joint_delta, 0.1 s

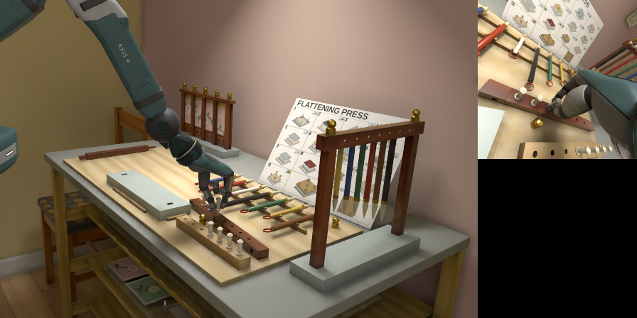R joints -14 41 112 -15 -1, 614 155 63, 8 1 -100, 96 25 8, 0, tips 15 38 124, 16 57 125, 7 44 63. Torso joints 623. Base. Camera 654 -841 462, 1 96 -28, 100 1 5

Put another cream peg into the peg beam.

R500503499500500501t501507498i501492498m500500500 B500500500
